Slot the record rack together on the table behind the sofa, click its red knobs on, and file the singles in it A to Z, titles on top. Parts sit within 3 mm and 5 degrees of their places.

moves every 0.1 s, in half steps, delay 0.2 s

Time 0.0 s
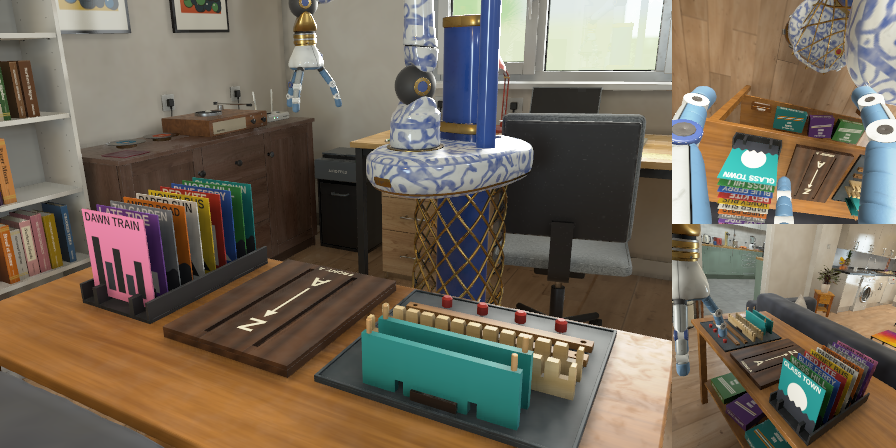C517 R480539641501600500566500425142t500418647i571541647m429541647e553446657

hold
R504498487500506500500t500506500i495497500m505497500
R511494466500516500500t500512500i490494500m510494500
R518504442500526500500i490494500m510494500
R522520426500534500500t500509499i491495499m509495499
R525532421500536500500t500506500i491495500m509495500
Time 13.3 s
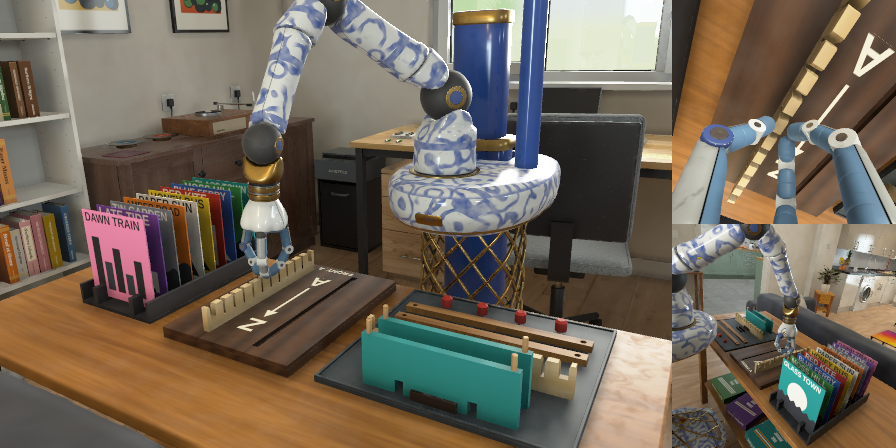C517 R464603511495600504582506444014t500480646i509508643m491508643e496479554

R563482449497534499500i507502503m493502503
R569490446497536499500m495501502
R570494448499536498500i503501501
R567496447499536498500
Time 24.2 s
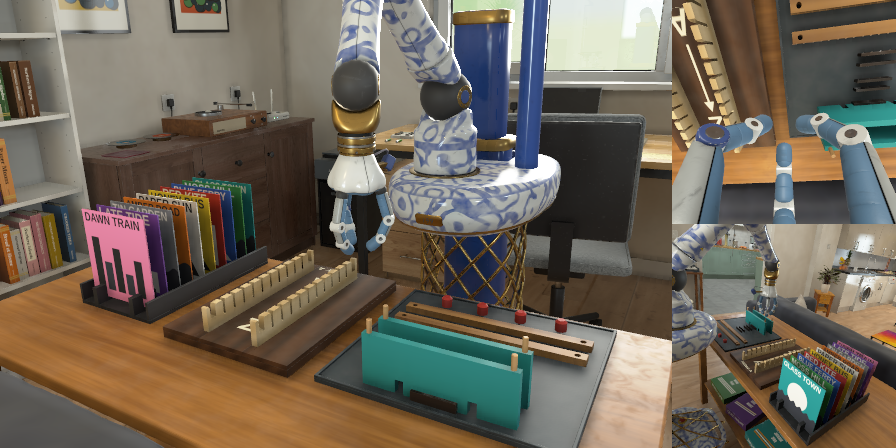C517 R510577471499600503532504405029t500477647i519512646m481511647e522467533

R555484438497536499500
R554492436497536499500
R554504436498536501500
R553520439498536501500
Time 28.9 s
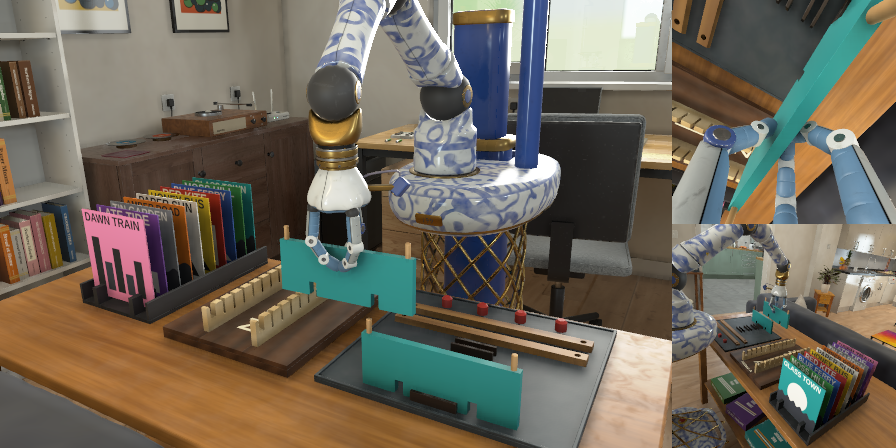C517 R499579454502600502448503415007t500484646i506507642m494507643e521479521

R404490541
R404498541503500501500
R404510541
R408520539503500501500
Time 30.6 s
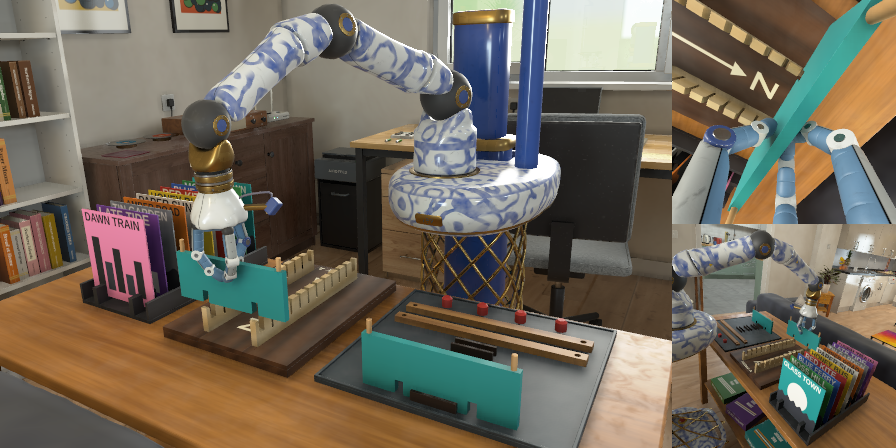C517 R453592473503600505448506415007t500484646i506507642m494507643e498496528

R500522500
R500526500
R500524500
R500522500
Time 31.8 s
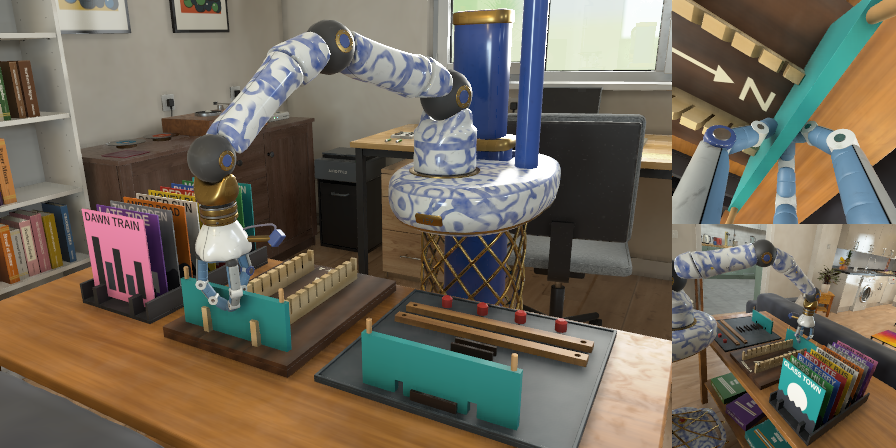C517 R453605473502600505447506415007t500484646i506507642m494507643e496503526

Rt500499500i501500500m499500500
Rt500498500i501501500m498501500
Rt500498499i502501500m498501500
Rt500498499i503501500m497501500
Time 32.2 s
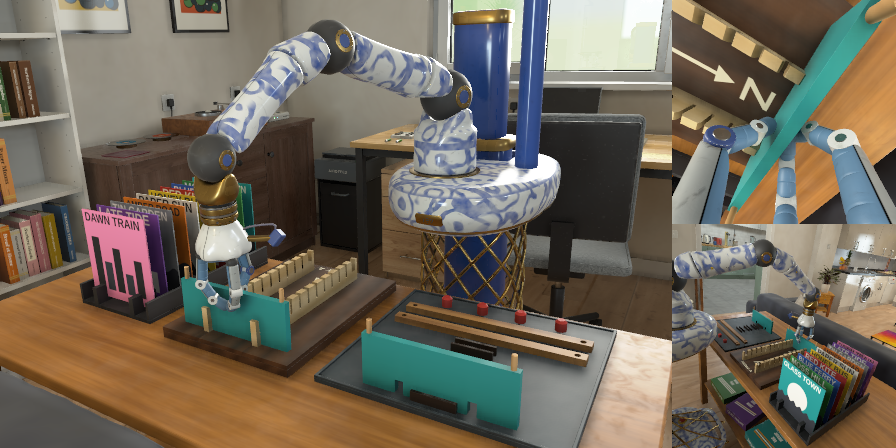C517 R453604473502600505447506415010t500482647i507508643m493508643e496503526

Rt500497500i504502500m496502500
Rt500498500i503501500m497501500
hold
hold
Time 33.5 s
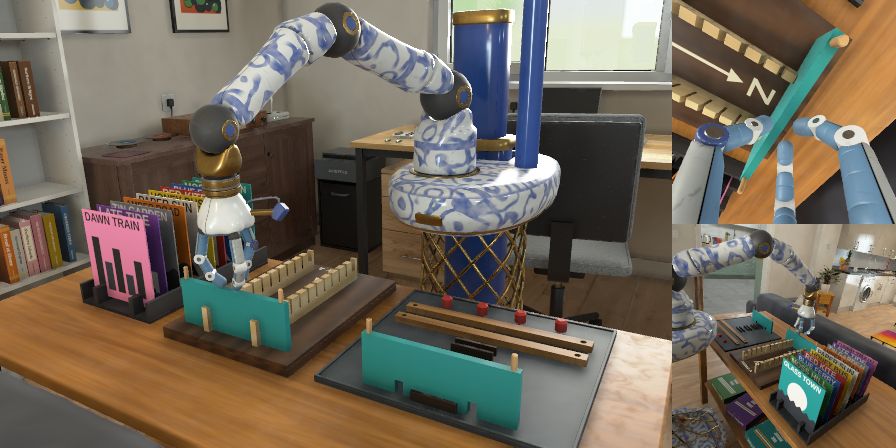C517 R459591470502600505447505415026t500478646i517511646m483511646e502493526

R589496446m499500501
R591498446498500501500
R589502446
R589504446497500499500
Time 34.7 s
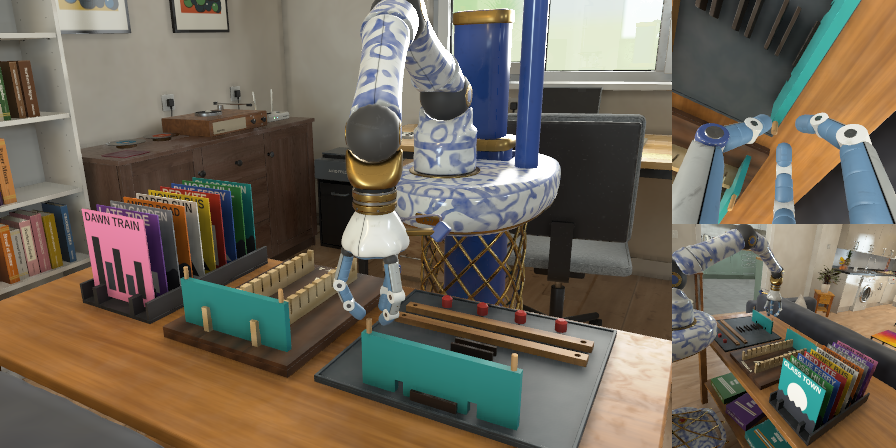C517 R515592436500600502447501415030t500477647i519511646m480511647e528492507

R553514468
R532512480498500501500
hold
R502500499
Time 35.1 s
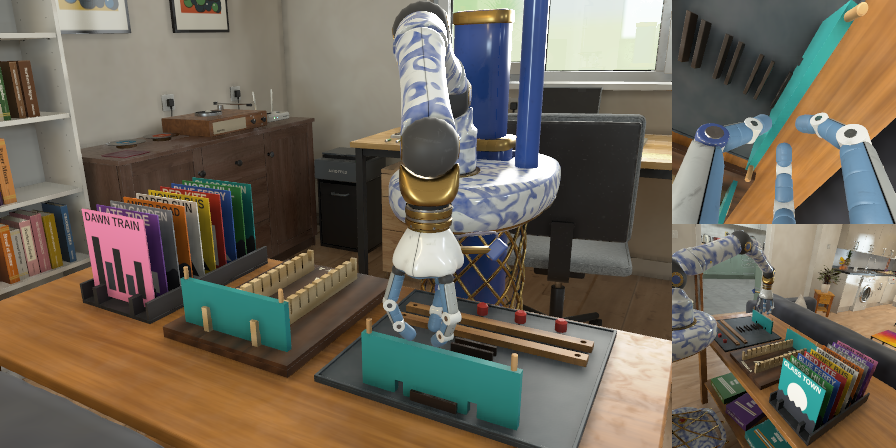C517 R531596427500600501447501415030t500477647i519511646m480511647e536499500

hold
R500500500
hold
hold
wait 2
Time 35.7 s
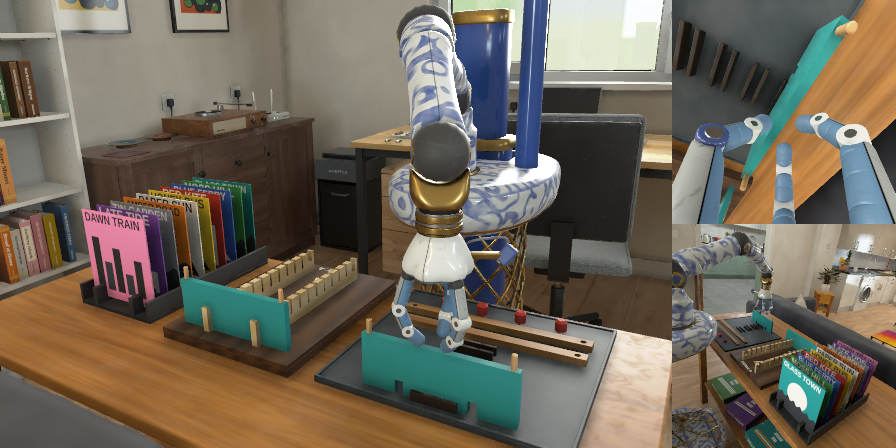C517 R532597426500600500447500415030t500477647i519511646m480511647e537499500

R498532501
R498560501499500498500t500504500i498499501m503498500
R500556500t500509500i493496501m508495500
R500536500t500508500i494497500m506497500
R501518502t500506498i493496497m507496497
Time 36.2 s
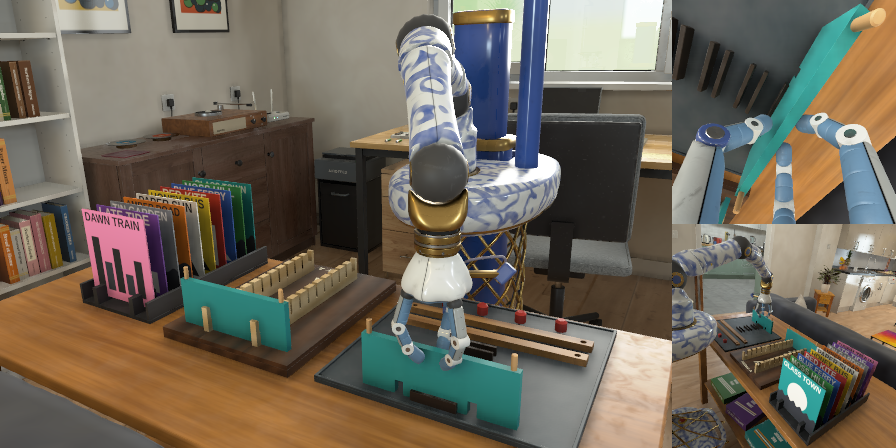C517 R532605426500600500447500415027t500479647i519511647m481511647e537503498

Rt500510495i488493493m513492493
Rt500515492i483489489m518488488
Rt500515492i486490491m515489490
Rt500516492i491490494m510489493
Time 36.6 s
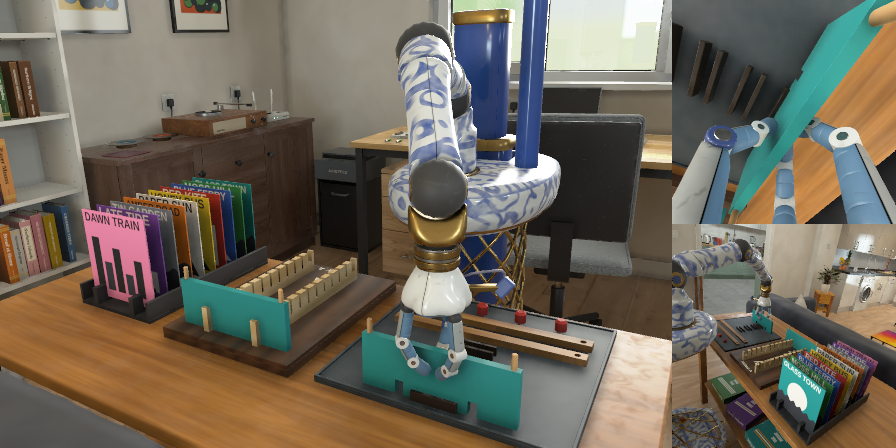C517 R532609426500600500447500415009t500484646i508508644m492507644e537506498

Ri494490495m507489494
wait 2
R500478500i494489495m506488494e493490504
R497458504
R489448529i495489495m505487494
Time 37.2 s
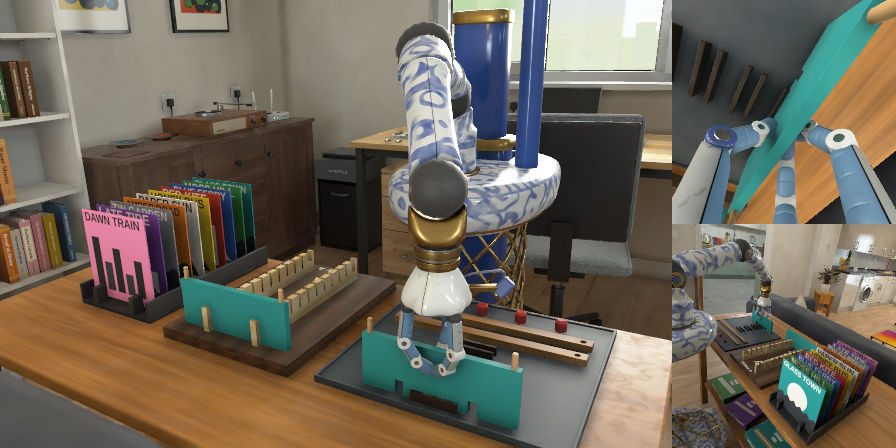C517 R532607426500600500447500415007t500484646i507507643m494507644e536505498

R482450558
R471458580502500499500t500516492i489491492m512491492
R467468593
R465476599504500498500
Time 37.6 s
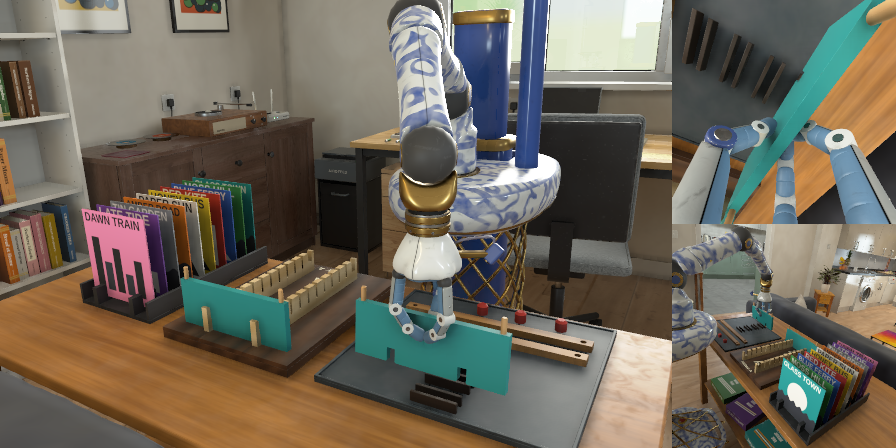C517 R528597437500600499447500415007t500484647i507506644m493506644e532490506

R465478602
R463482603
R463484603504500498500
R464486602
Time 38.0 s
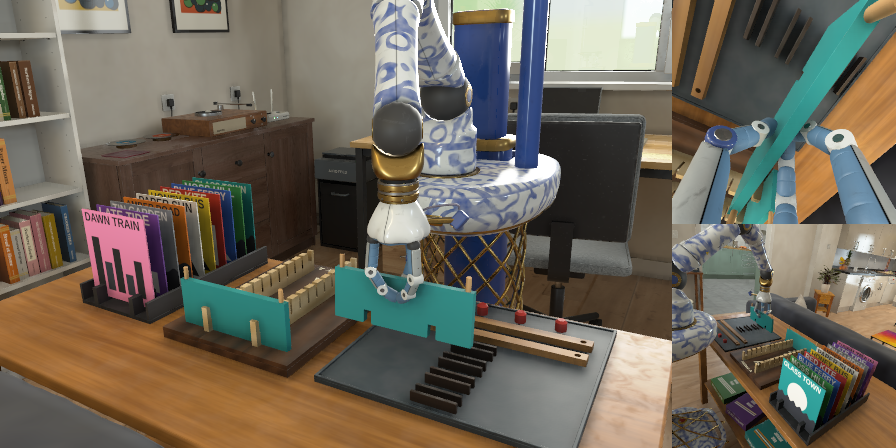C517 R520592459501600500447501415007t500484647i507507643m494507644e528475519

R464488602
R463490603504500500500
R463492603
R464492602
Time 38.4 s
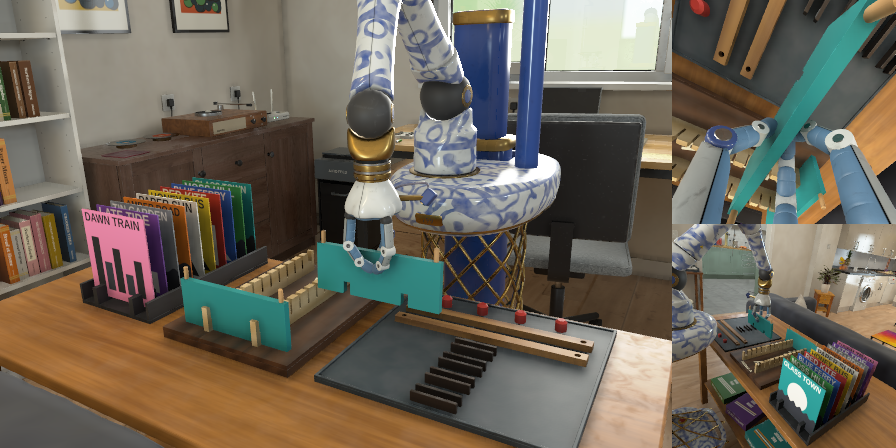C517 R512590481502600501447502415007t500484647i507507643m494507644e525466533

R464492602504500498500
R463494603
R462496601
R464498600m510490492
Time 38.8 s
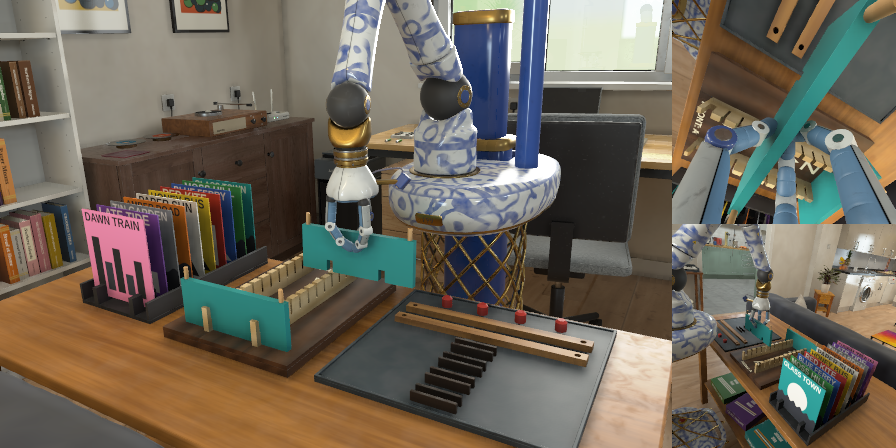C517 R504589504503600502447503415007t500484647i507507643m494507644e524460545

R466500601504500498500
R464502597
R467506589
R475508571503500501500
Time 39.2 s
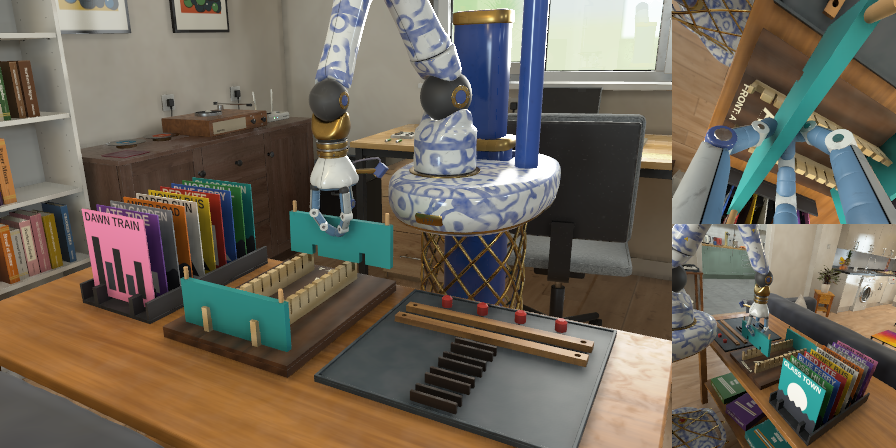C517 R496589526504600503448505415007t500484647i507507643m494507644e522457557

R482510551e486502521
R491506525e489504513
hold
hold
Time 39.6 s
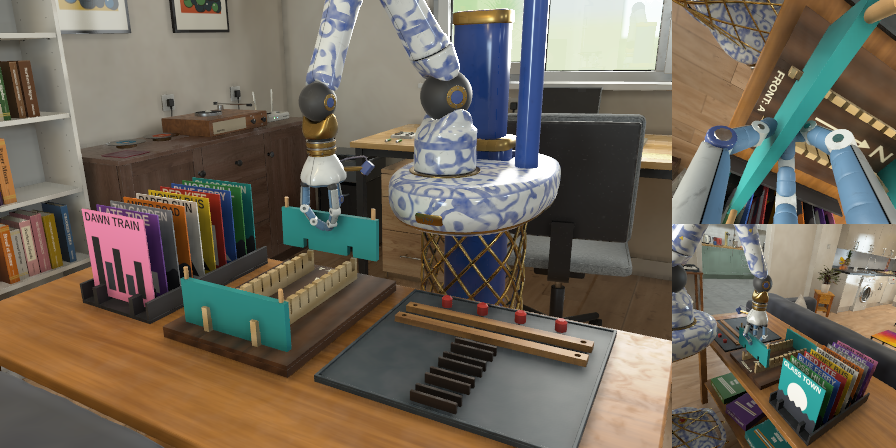C517 R492591537504600504448505415007t500484647i507507643m494507644e519457562

hold
R497506499502500499500
R497514499501500497500
R497516499
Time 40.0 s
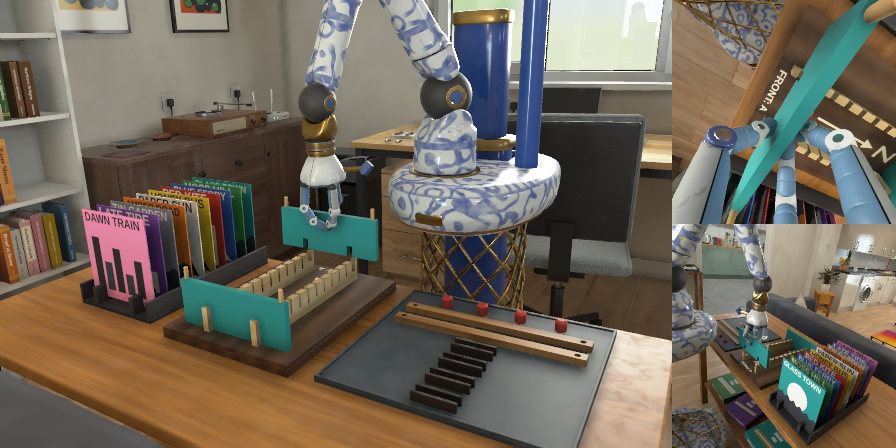C517 R492591537504600505448506415007t500484647i507507643m494507644e519458561

R498516501
R500522500
R502528499
R500526500
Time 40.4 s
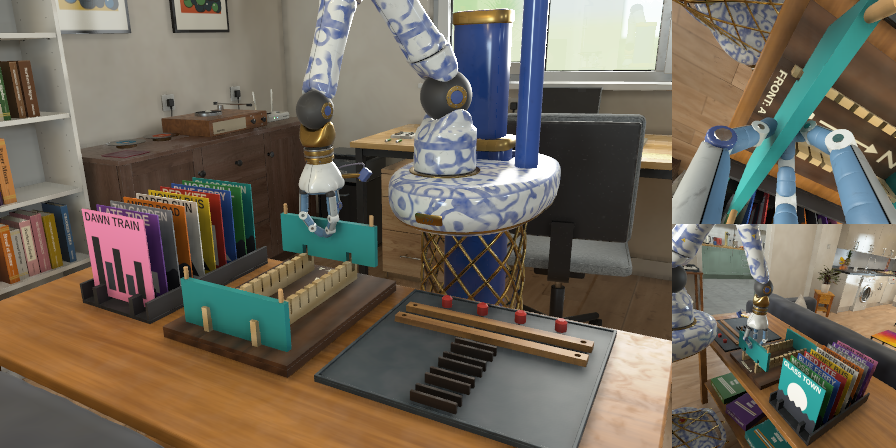C517 R492595537505600505448506415007t500484647i507507643m494507644e516459560

R501522502
R501528502
R500532500
R500522500
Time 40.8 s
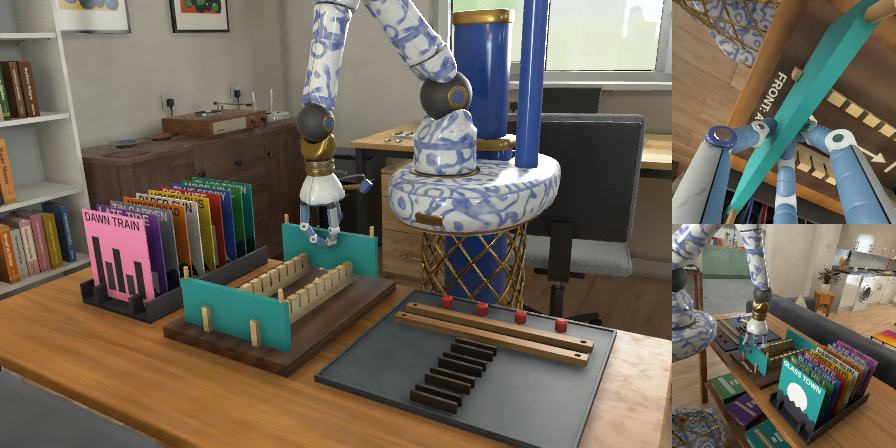C517 R492601537505600505448506415007t500484647i507507643m494507644e512463557

hold
hold
Rm509489492
R500500500
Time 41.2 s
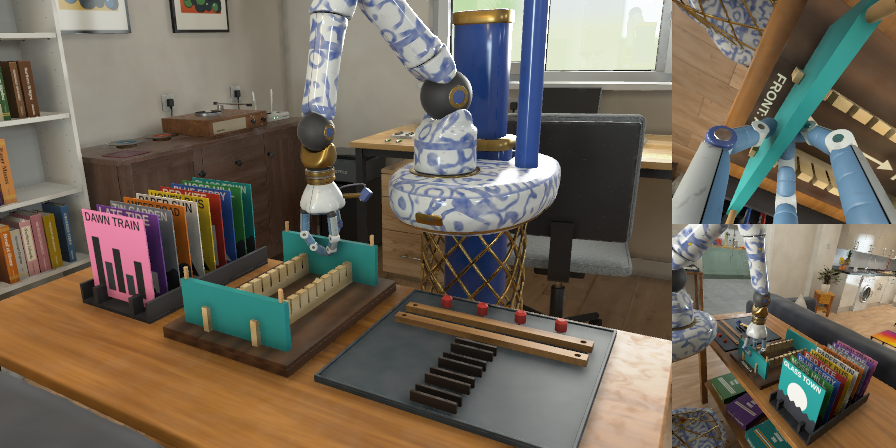C517 R492605537505600505448506415007t500484646i506507643m495507643e509466555

hold
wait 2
R500498500
hold
hold
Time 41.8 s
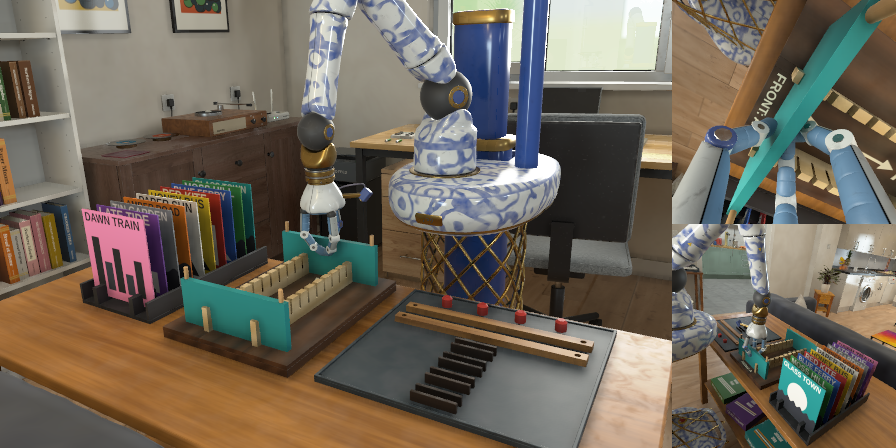C517 R492605537505600505448506415007t500484647i507507643m494507643e509466555

hold
Rt500515493i491491493m509491493
R500500500t500507497i496495497m503495497
R500502500t500499500i501500500m499500500
Ri502501500m498500500
Rt500499500i503501500m497501500
Rt500498500i503501500
Rt500497499i503501500m497501500
Rt500494500i508503502m490504502
Rt500496499i509503502m490503502
Rt500498500i508502502m492503502
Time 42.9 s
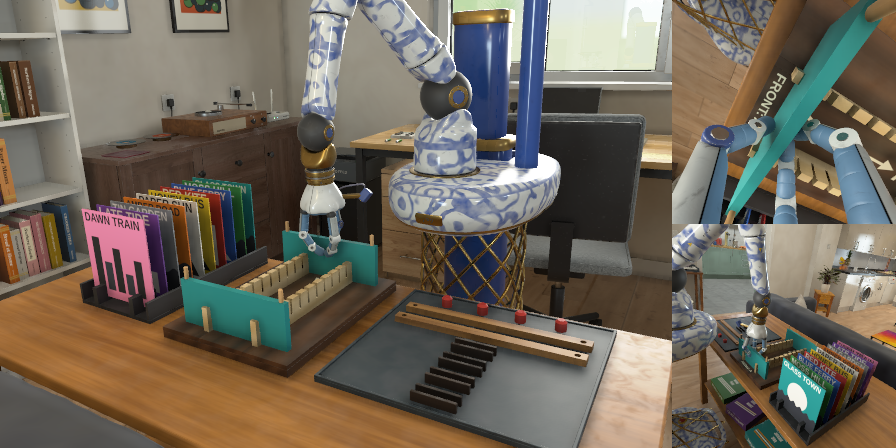C517 R492605537505600505448506415014t500480647i510508643m491508643e509466554

Ri505501502m495501502
R501498502
R501496502
R500472500
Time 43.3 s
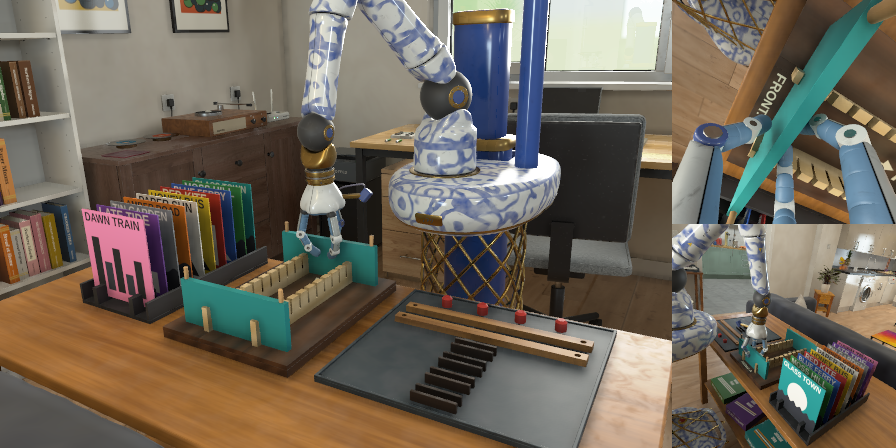C517 R492605537505600505448506415028t500477646i518511646m482511646e509466554

R500438500i501501500m499500500
R510424490t500498500i502501500m498501500
R527432474
R545454453500500500500
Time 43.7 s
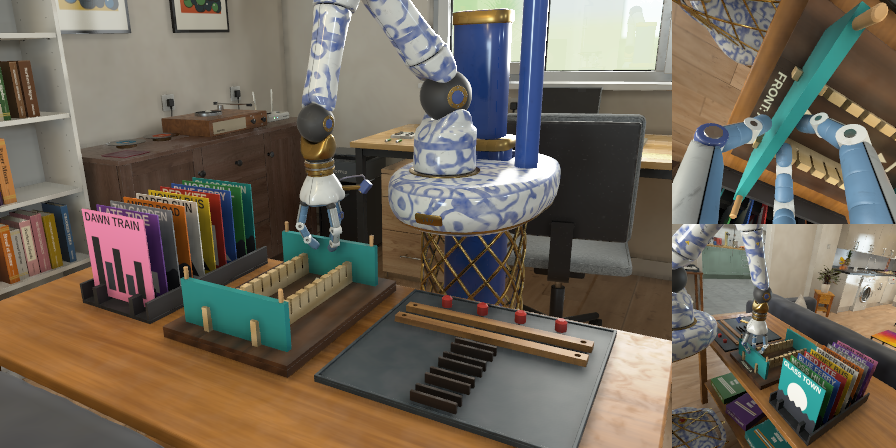C517 R492596537504600505447506415030t500477646i520511647m480511647e517459560

R562478439498500501500
R571496429
R571506427
R572512428497500499500
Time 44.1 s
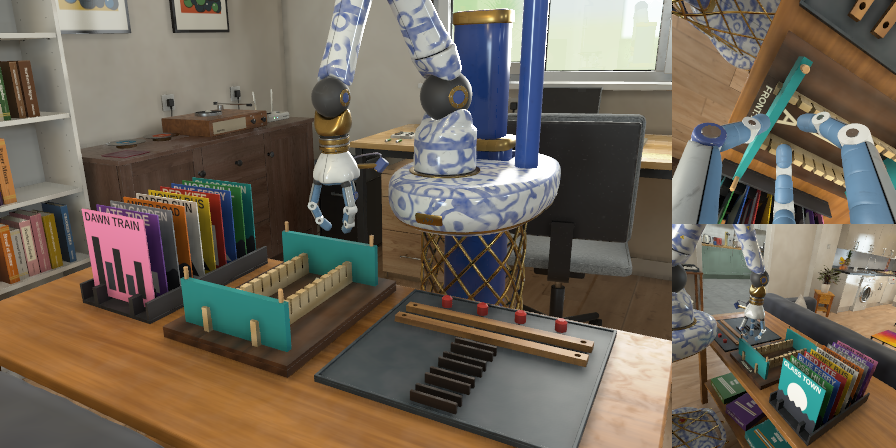C517 R503588526503600504447505415034t500475646i521512647m478512647e527455556

R572518428
R571522429498500501500
R571524429498500501500
R572526431
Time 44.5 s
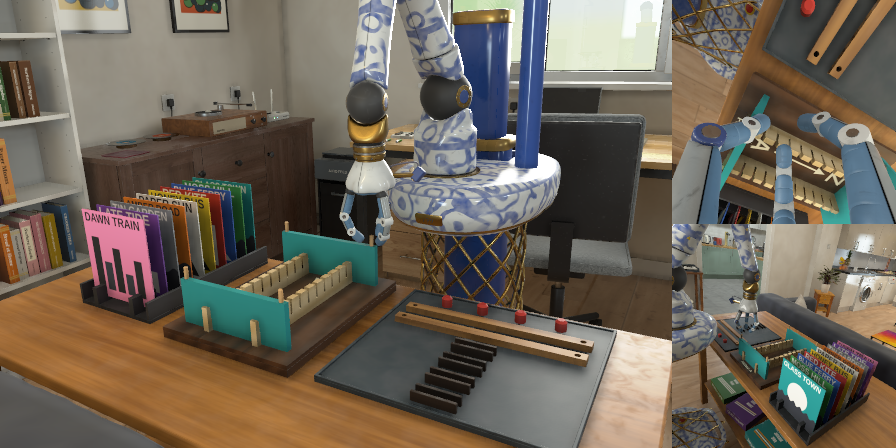C517 R517590512503600504447504415034t500475646i521512647m478512647e530456547

R568528433496500500500
R567530431
R569532430
R568536433498500501500
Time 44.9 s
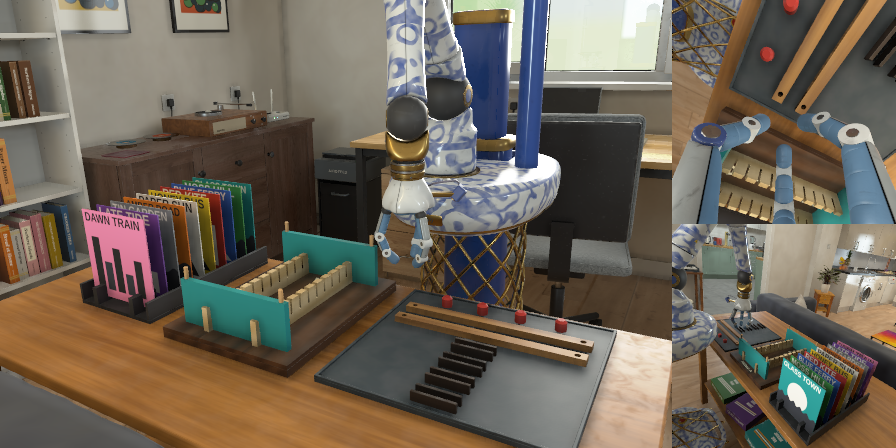C517 R533596497502600503447503415034t500475646i521512647m478512647e535461533

R568538433496500502500
R565538435
R561540441e531544449
R547536453
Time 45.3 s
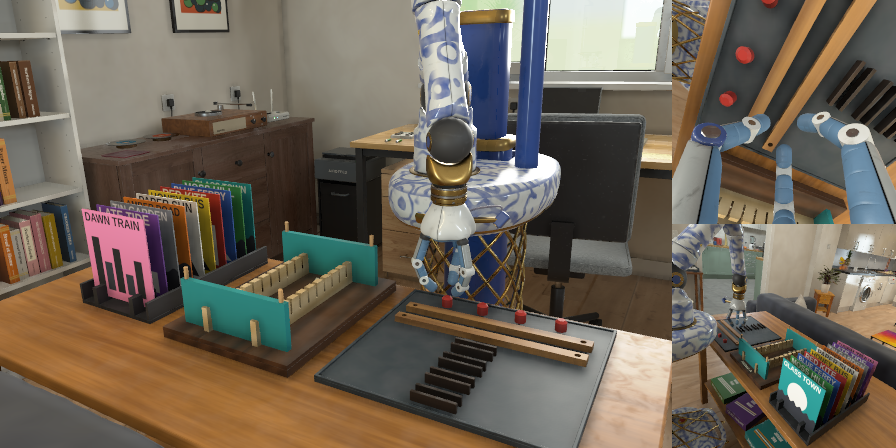C517 R548604482501600502447502415034t500475646i521512647m478512647e544469519

R532532467
R519522480496498502500
R508508493
hold
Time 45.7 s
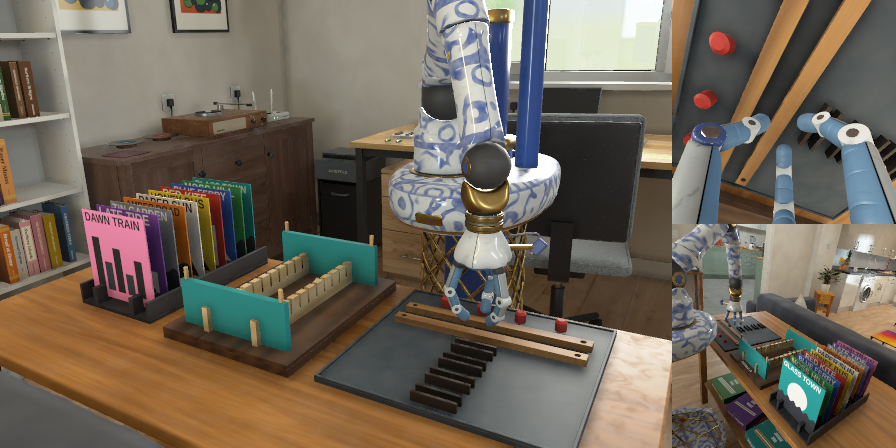C517 R559613471500600501447501415034t500475646i521512647m478512647e551479509

R500498500499500498500
hold
hold
R498512501
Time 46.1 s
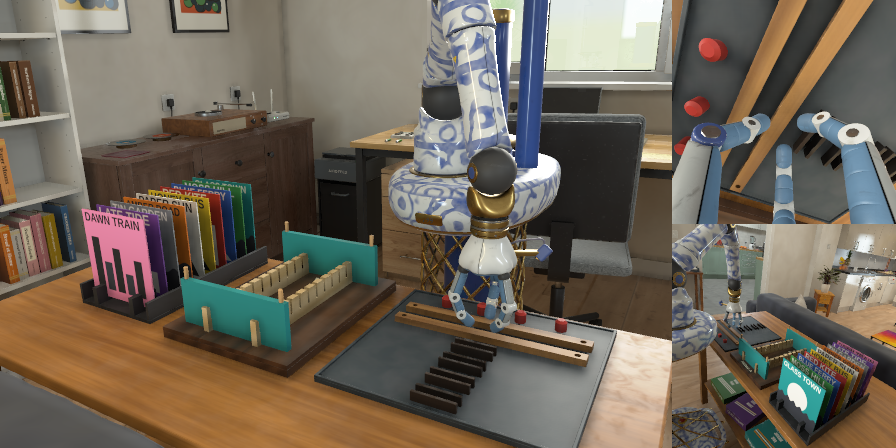C517 R560613471500600500448500415034t500475646i521512647m478512647e551479509

R496530500i499500500m501500500
R497536499t500506500i495497500m506497500
R498528501500502500500t500511500i491495500m505497500
R501514502t500507500i496497500m505497500
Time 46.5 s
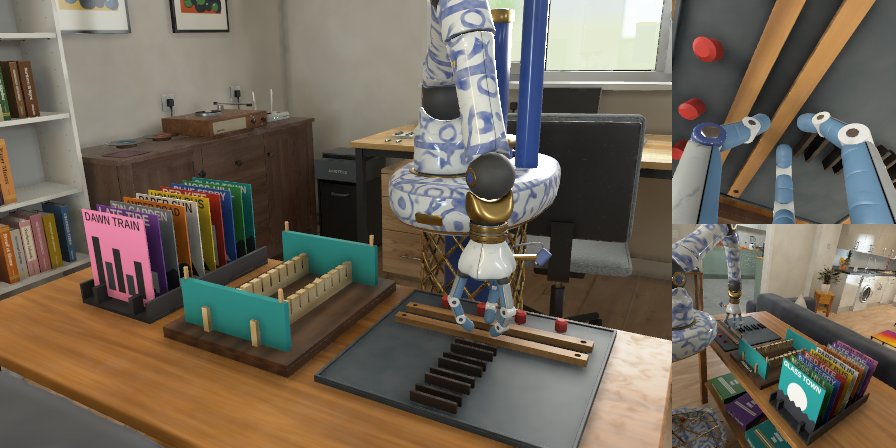C517 R559618471500600500448500415033t500475646i521512647m479512647e551483506

R500506500t500499500i500499500m505496500
Rt500501499i499497499m503496499
Rt500511496i490492495m508493495
Rt500519492i482489490m515490491
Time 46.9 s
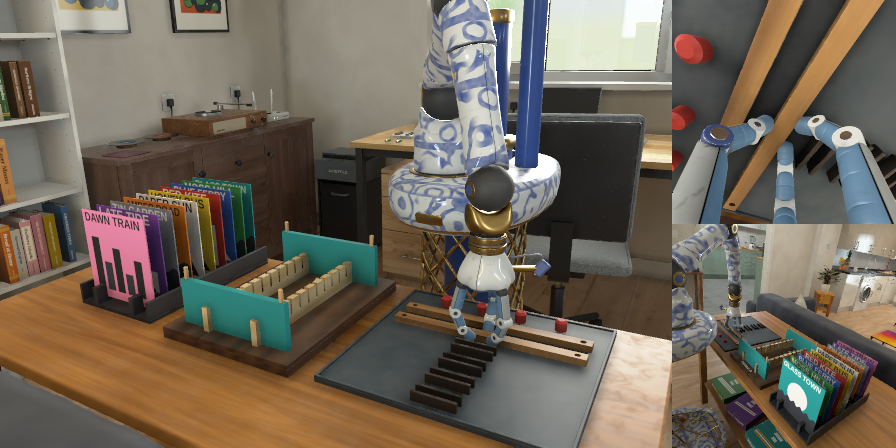C517 R559620470500600500447500415026t500478648i517511647m484511648e551484505

Rt500523489i478486486m519487487
R500500500i484486489m516487489
R500492500t500521490i487487490m513487490
R500482500i489486491m511488491
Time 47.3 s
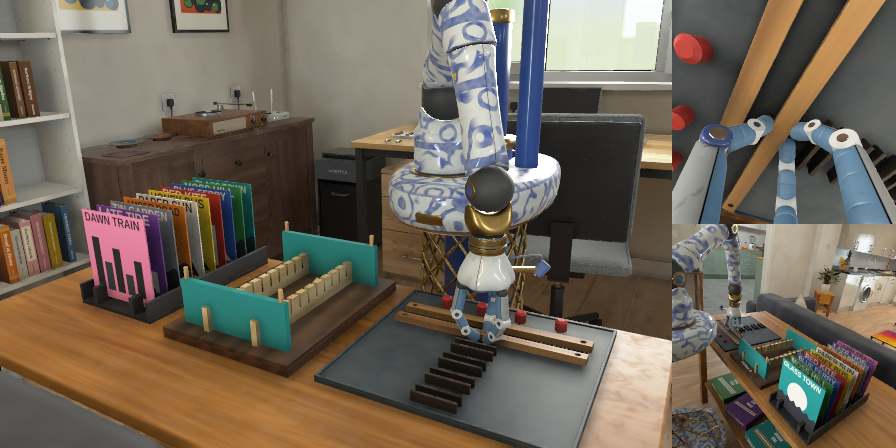C517 R559620471500600500447500415014t500480647i506510643m492510643e551484505

R485466506500492500500
R462450518500478500500
R440444528500470500500
R425448534502466499500
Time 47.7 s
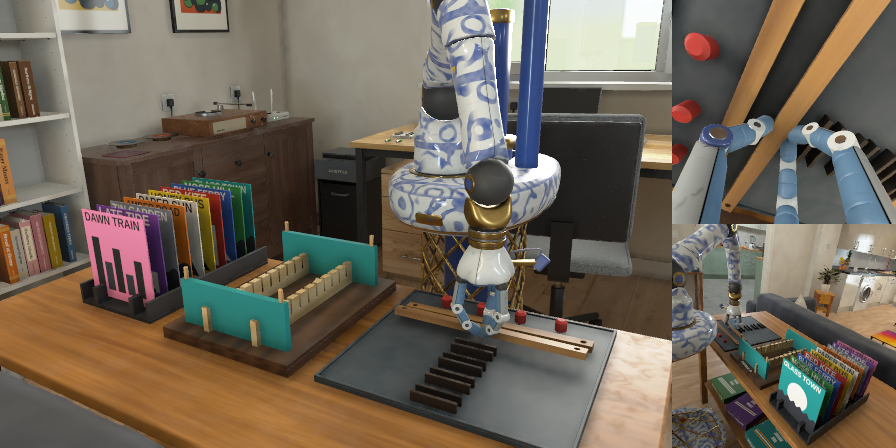C517 R557615472500600500451500413013t500480647i506510643m493510643e548479510

R418454538503464501500i490486491m510487491
R415458540503462501500
R415460540503462501500
R412464539503464501500
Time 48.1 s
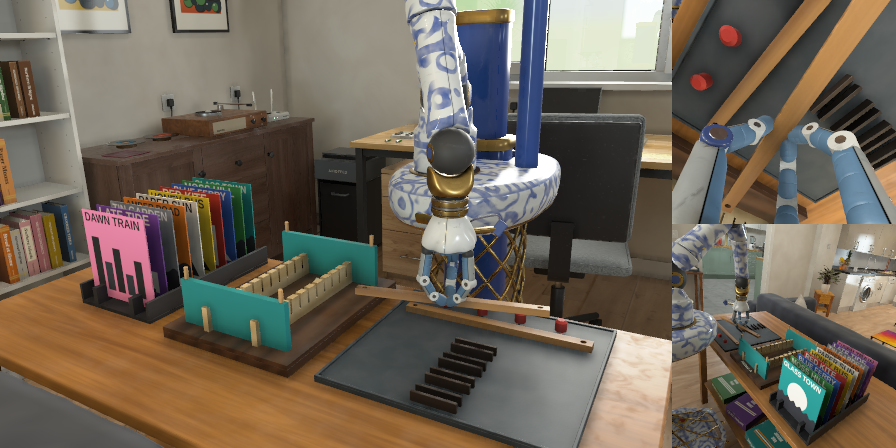C517 R543605478500600500472500404013t500480647i506510643m493510643e538472518

R412468539503464501500
R413468541503464501500
R411468542503464501500
R410470540503464501500i491485491m510486492
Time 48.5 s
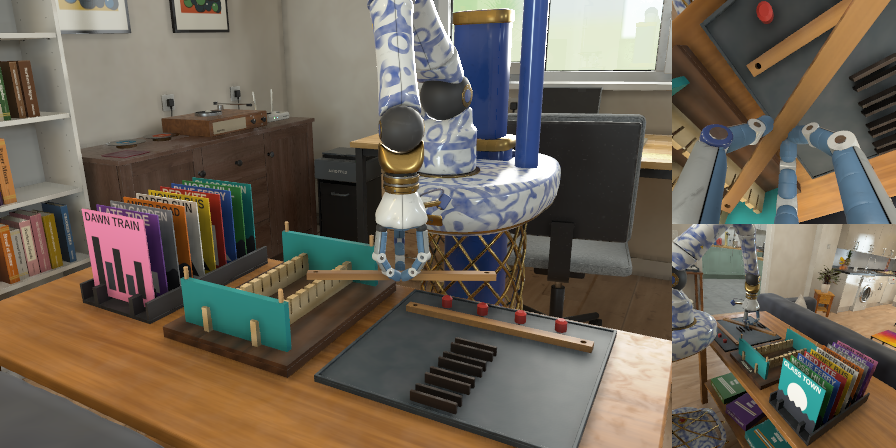C517 R521596488499600502504502400013t500480647i506510643m493510643e523466534

R410474540503464501500
R408474541503464501500e461500558
R409476543501462502500
R409478543501462502500
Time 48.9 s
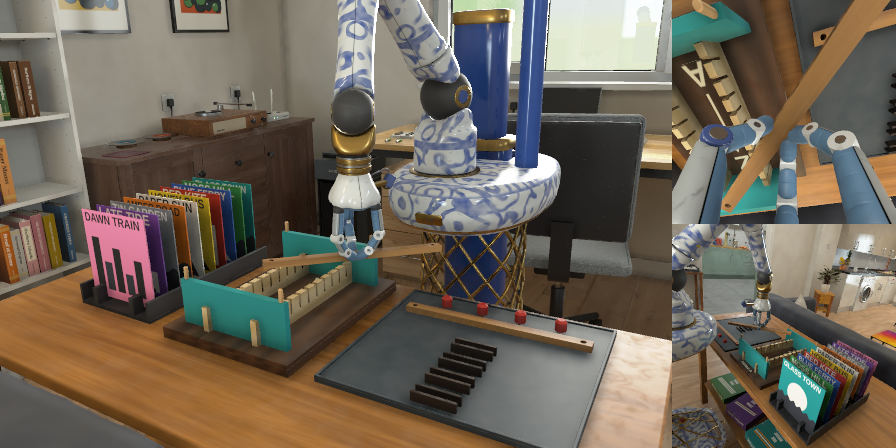C517 R504591496499600503528503404013t500480647i506510643m493510643e517465544

R407480542503464501500
R407482542503464501500
R409486543501464502500
R409490543501462502500i491484492m508486492
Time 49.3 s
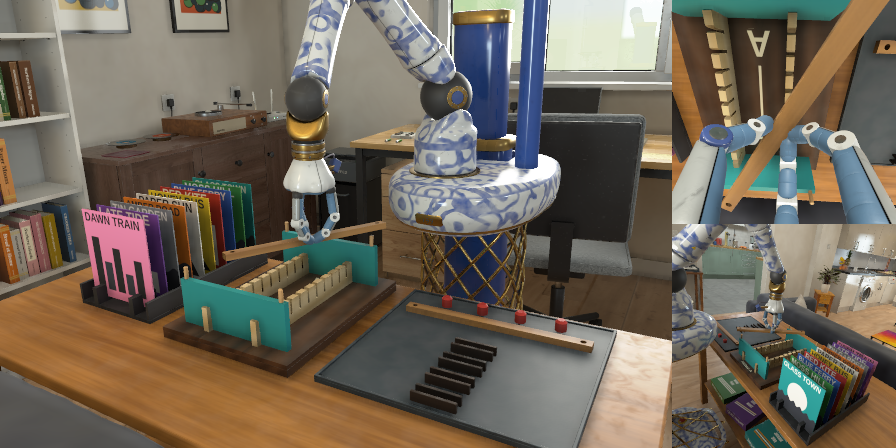C517 R483586505498600503553504415013t500479647i506510643m493510643e509466556

R408498541503464501500
R412508539503466501500
R430516534501470502500
R452522524501478502500
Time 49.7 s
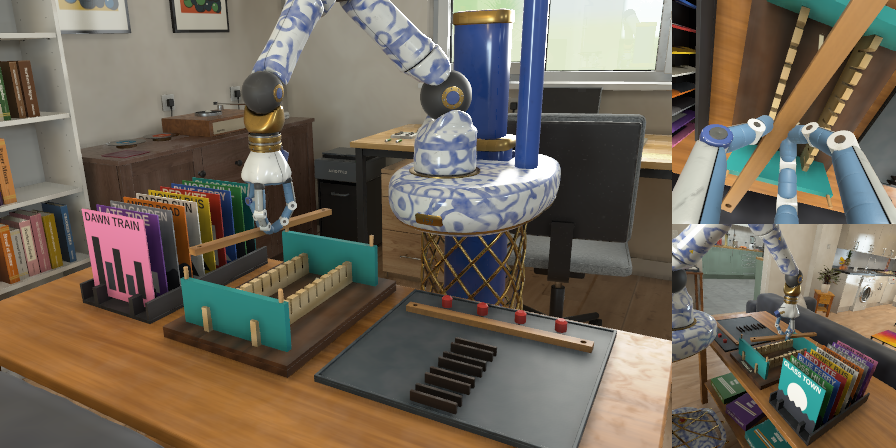C517 R461584515497600504576504436013t500479647i506509643m493509643e499472566

R474518512501486502500
R490508503
hold
Rt500522489i492484491m508485492
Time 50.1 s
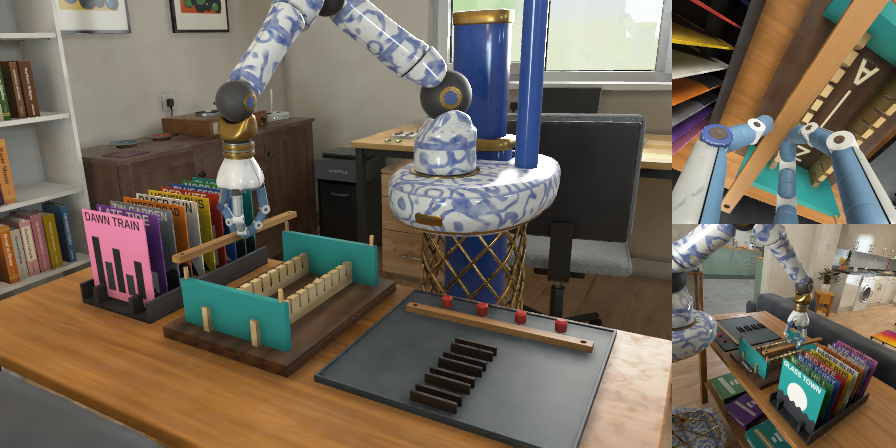C517 R452588519497600504585505447013t500479647i505509643m493509643e495476568

hold
hold
R502502499502498504500
R504506498505496504500
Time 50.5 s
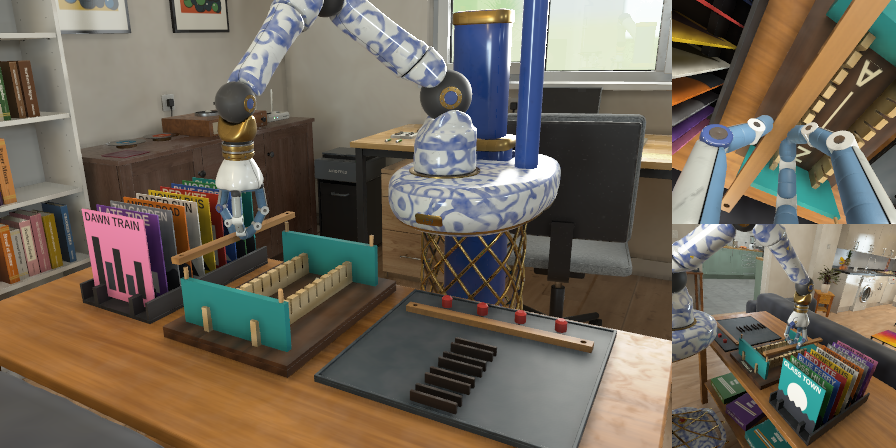C517 R451588519496600504585505448013t500479647i505509643m493509643e495476568

R501504497504496503500i493483491
hold
hold
hold
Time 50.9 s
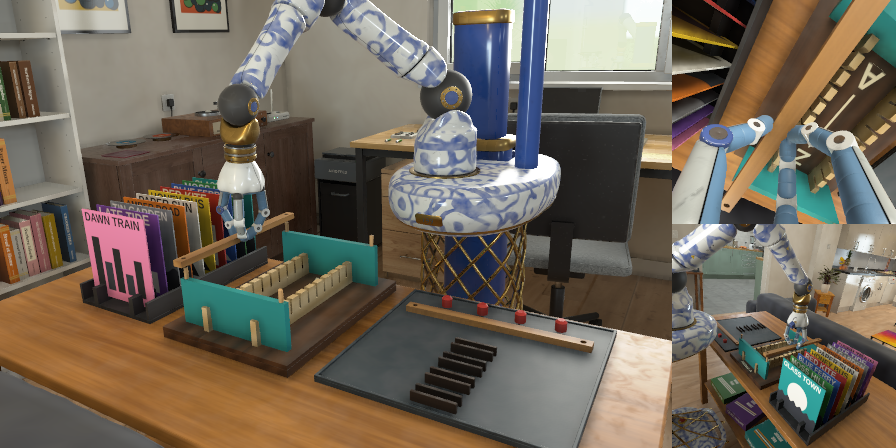C517 R452589519494600506586508450013t500479647i505509643m493509643e495476566

hold
R503500501502500499500
R503504501
R501508502i494483492m507485493
R500508500
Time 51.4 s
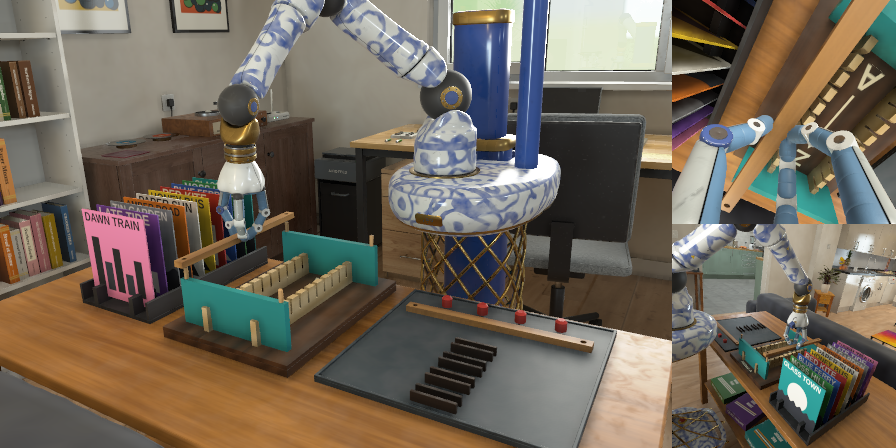C517 R452589519494600507586508450013t500479647i505509643m493509643e495476566

R500510500
R500510500
R500510500
R500510500
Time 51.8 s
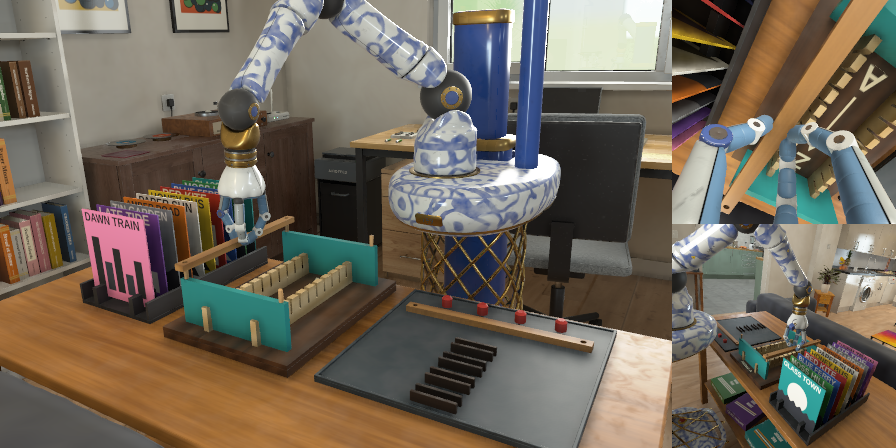C517 R452591519494600507586508450013t500479647i506509643m493509643e494477565

R500512500
R500512500
R500510500
R500510500
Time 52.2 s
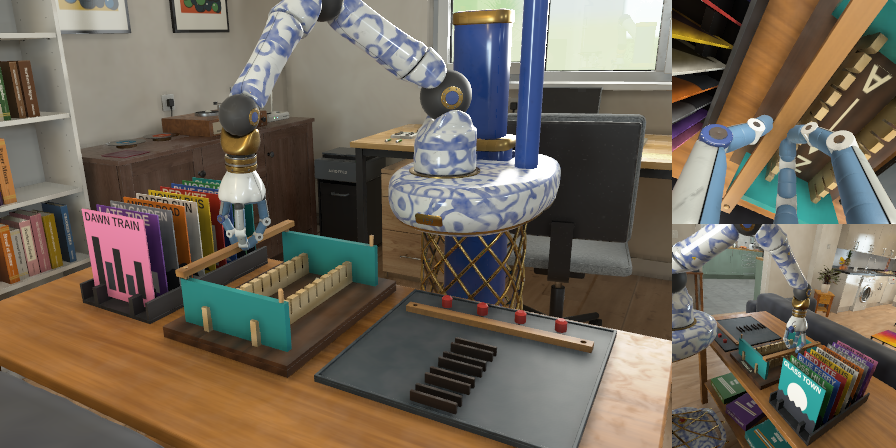C517 R452594519495600507586508450013t500479647i506509643m493509643e493479565

R500510500
Ri494483492m505485493
hold
R500500500
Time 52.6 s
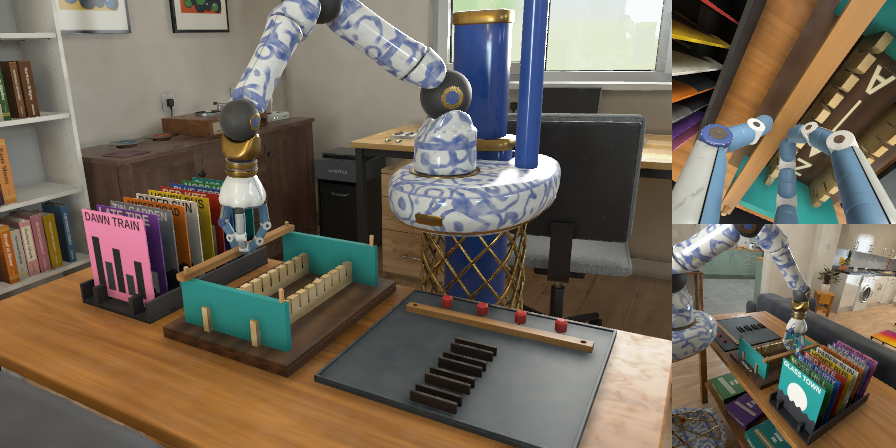C517 R452596519494600506586508450013t500479647i506509643m493509643e493479564

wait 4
Ri495483493m505485494
hold
R500504500
R500506500t500512495i496494497m503494497
Rt500501500i499500500m501500500
Rt500499500i501500500m499500500
Rt500498500i502501500m498501500
Rt500498500i502501500
